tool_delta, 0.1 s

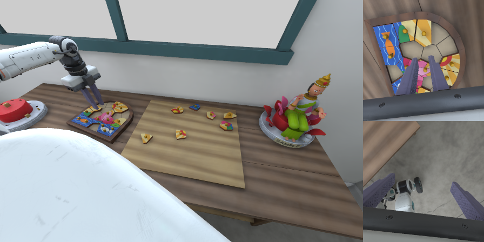R 443 310 -89, 0 100 0, 49 0 -87, 128. L -405 422 502, 0 100 0, 39 0 92, 24. Base. Head 36 47. Camera 494, 0 73 68, 100 0 0

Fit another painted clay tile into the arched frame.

L448492500500499518500 E500500
